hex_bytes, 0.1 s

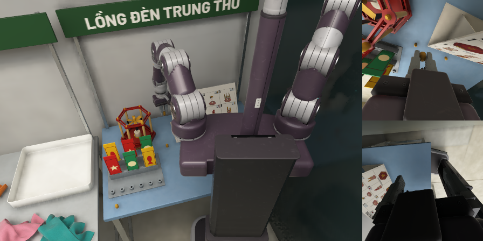R 504 761 832, 0 100 0, 35 0 -94, 94. L -141 940 1061, 1 100 -1, 92 -1 39, 16. Base. Camera 1140, -3 69 72, 100 5 0

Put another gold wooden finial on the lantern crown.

8008008008008008000008BE7367CF8087FE7C4FFF800800800
